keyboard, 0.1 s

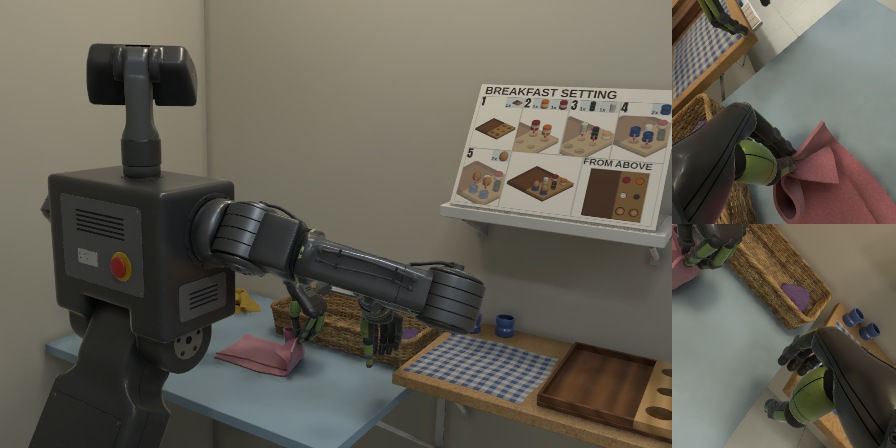R 92 585 1293, -1 100 1, 30 -1 95, 45, tips 15 16 125, 21 77 125, 4 77 125, -12 77 121, -27 79 109. L -69 625 1470, -16 98 9, -84 -19 51, 0, tips 15 -39 125, 22 -49 125, 5 -48 126, -13 -47 122, -28 -49 109. Base. Camera 707, 1 23 97, 100 -2 0

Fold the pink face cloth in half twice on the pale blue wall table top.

L> d7 f9 s9 i1 e1 j1
